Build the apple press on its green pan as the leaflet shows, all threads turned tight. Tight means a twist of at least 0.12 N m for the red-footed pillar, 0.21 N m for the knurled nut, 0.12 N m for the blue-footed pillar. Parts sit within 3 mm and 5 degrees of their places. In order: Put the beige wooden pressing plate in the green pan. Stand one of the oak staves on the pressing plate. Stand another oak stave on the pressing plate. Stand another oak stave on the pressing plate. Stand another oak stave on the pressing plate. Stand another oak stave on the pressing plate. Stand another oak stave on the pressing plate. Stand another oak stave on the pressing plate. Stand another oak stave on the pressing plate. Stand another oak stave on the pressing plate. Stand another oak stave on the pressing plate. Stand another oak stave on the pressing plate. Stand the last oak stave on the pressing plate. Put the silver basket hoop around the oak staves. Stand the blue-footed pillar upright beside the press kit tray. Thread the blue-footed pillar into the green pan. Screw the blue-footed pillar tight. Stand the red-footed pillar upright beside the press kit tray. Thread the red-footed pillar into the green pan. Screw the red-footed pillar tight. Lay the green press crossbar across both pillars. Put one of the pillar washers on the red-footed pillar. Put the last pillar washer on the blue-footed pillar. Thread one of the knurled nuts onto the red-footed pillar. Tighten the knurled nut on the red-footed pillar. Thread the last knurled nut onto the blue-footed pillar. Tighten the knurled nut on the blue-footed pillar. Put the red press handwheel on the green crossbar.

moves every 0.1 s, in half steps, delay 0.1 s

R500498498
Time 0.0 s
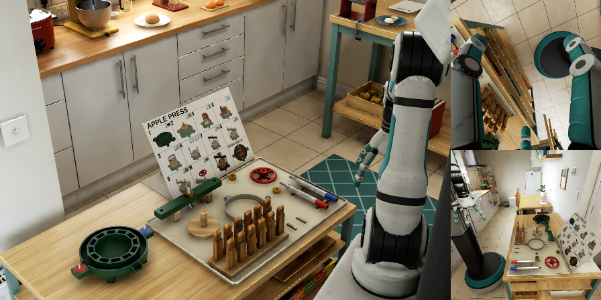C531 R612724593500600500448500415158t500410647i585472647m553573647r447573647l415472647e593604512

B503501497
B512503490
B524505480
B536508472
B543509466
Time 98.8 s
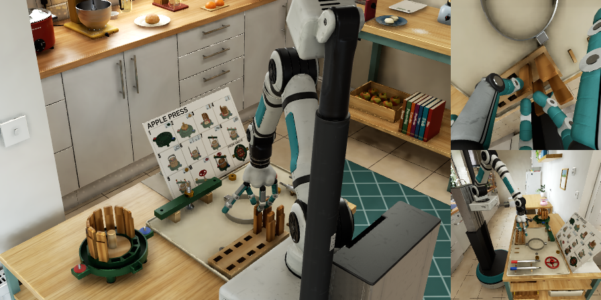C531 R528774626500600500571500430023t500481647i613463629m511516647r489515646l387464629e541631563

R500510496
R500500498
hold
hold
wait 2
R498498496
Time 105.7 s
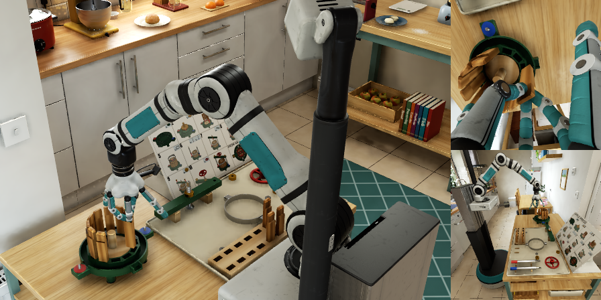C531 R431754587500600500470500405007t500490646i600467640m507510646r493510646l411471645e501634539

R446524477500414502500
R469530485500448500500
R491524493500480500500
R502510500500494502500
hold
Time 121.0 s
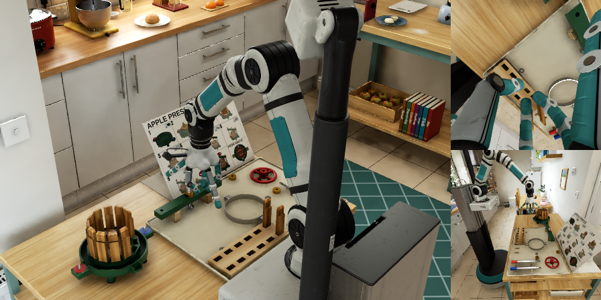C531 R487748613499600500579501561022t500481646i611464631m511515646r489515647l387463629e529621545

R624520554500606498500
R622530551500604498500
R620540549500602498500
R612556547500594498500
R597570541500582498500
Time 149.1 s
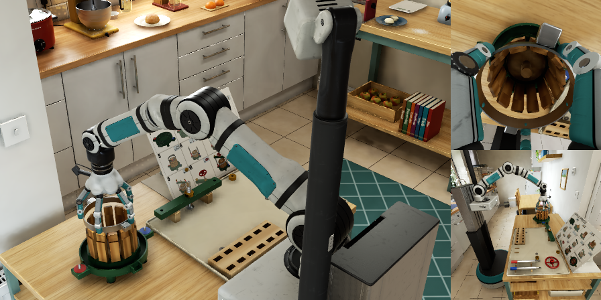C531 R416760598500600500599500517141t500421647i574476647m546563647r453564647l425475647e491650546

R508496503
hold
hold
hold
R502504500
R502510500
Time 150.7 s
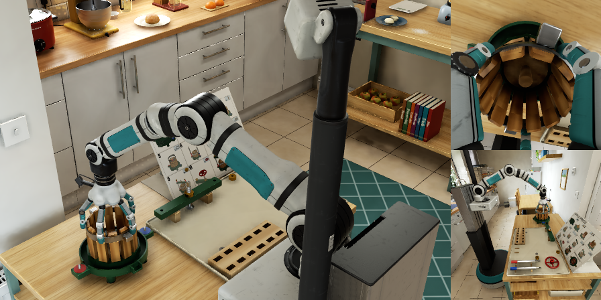C531 R416770598499600500599501516141t500421647i574476647m546563647r453564647l425475647e489655548

Rt500515502i480503503m485482503r515480503l520506504
Rt500508502i493500503m491490503r510486504l507502503
Rt500499502i518494497m498499503r502498503l489496498
Rt500495501i531490488m503505501r498504501l472492489
R502502498t500491499i528492488m506509499r495509499l467490483
Ri517495490m506508498r495508498l478493487
Ri512497491l488496491
Ri509497493l494498495
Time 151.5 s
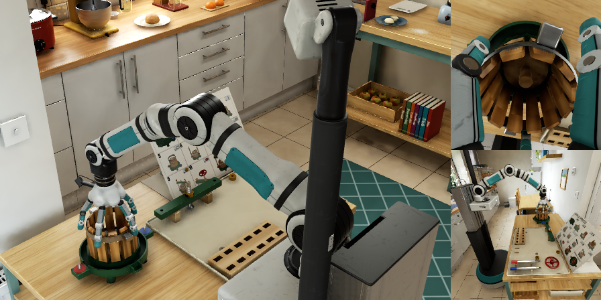C531 R416770598499600500599500516158t500412647i604466636m551571648r449571648l393465634e489655548

hold
R502488500t500505500m498498500r501498500
R502472500t500508500m496495500r504495500
R508458503500498500500t500510500m495493500r505492500
R517450508t500510500m494492500r506492500
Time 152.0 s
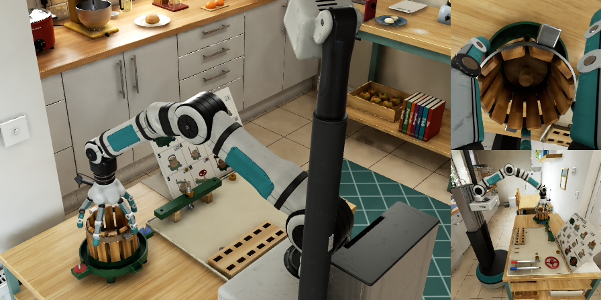C531 R416768598499600500599501516155t500415647i611464631m550570647r449570647l388463629e489654547

R542454522500496500500t500508499m494492499r506492499
R575468541502492500500t500506499m494492499r506492499
R601482556502488500500t500505500m494492500r506492500
R615490563502488500500t500505500m494492500r506491500
R620496565504488498500t500507500m494491500r506491500
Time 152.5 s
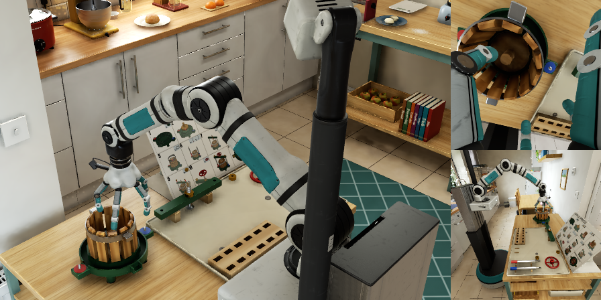C531 R430758606499600501598501522125t500428646i611464631m541557647r459557646l388463629e499644549

R620500565504488498500t500508500m493491500r507491500
R620502565504488498500t500508500m493491500r507491500
R620502565504488498500t500508500m493491500r507491500
R620504565502488496500t500508500m493490500r507490500
R619506563502490496500t500508500m493490500r507490500
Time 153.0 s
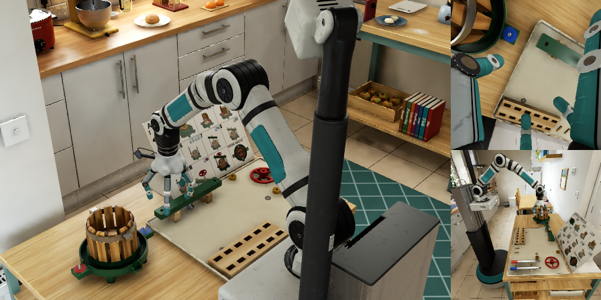C531 R462759624499600505594499533095t500440646i611464631m531543647r469543647l388463629e513637555

R619510565504490496500t500508500m493490500r507490500
R619510565504490496500t500509500m493491500r507491500
R621510563502490496500t500510500m494491500r507491500
R619510563502490496500t500511500m494491500r507491500
R619512565502490496500t500511500m493490500r506491500
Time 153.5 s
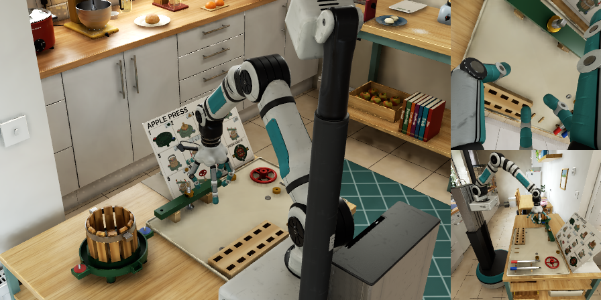C531 R494761642501600507591496542063t500454646i611464631m521529647r479529647l388463629e527637563

R617514565503490494500t500511500m497495500r503495500
R617516563503488494500t500511500m497496499r503496499
R617516563503488494500t500511500
R619518563503488494500t500502499m497496499r503496499
R617520563503486494500t500508496i499500501m493491496r506491496l503501503
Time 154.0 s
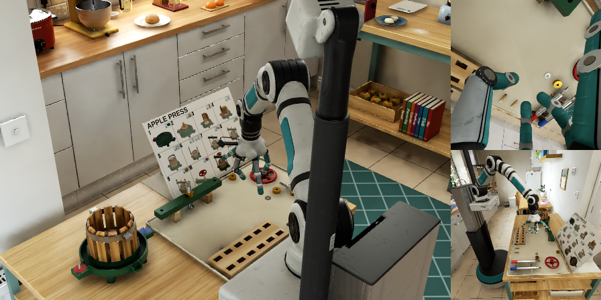C531 R526766660504600508585492551037t500471647i611464631m515520646r486520646l388463629e540644573

R615522563503486494500t500502500i502500498m500500501r500500501l499500500
R615524563503486494500t500502500i501500499m499499500r500499500l500500501
R615530561501484494500t500508497i499501501m496495497r504495497l504501504
R613534561501484494500t500500501i502499498m502503501r498503501l500500499
R605542556501484494500i504499496
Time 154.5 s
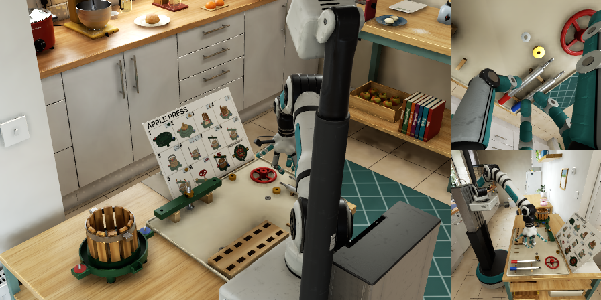C531 R558773678508599510577488563024t500478644i610464632m511515645r489515645l389464631e553659583

R594550549501486494500t500496503i504499496
R567550534500490496500i503499497m502502501l498499498
R533544515502494498500i504499497
R508528503
R500510498502500498500i502499498l496499496
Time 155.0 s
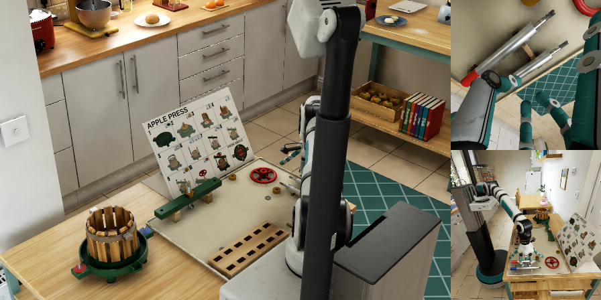C531 R579786689510599510569486571032t500476647i611464631m514519647r486519647l391464633e563683590

hold
hold
Ri499500501
hold
R496498496
R495498493
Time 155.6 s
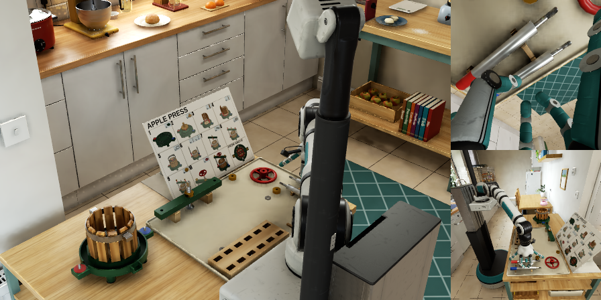C531 R579787689510599511569485571032t500476647i613463629m514519647r486519647l391464633e563684590

hold
hold
hold
R502508498
R502522498
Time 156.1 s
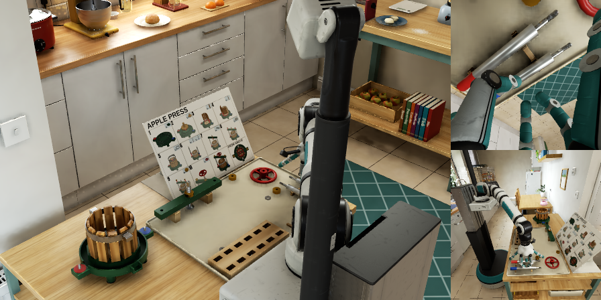C531 R578788689510599511569485571032t500476647i613463629m514519647r486519647l391464633e562683590

R500540496
R500550498
R500544496
R500528498
R500510498
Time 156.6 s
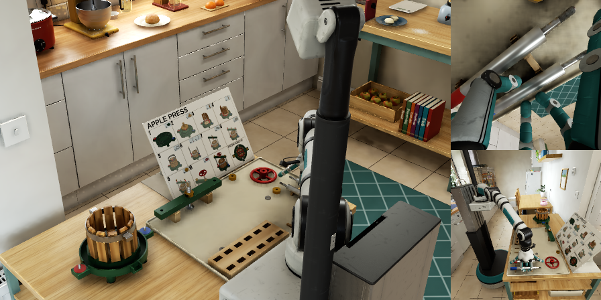C531 R579799689510599510569485571032t500476647i613463629m514519647r486519647l391464633e563692590

hold
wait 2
Rt500502500m499499500r501499500
Rt500505500m497496500r503496500
Rt500505500
Rt500505500m497496500r503496500
